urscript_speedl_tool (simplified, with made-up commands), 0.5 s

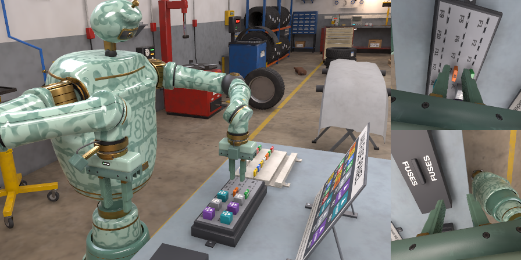R -181 397 678, -1 100 1, -92 -1 39, 40. L 123 512 1030, 1 100 0, 90 0 -44, 22. Base. Camera 618, -1 32 95, 100 3 0

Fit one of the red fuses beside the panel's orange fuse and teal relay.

right: speedl(in_tool([0.000, 0.000, 0.000, 0.00, 0.00, 0.00]), a=5)
right: rq_move(163)
left: speedl(in_tool([0.231, -0.032, -0.005, 0.00, 0.00, 0.00]), a=5)
left: rq_move(203)
set_base([0.000, 0.000, 0.000])
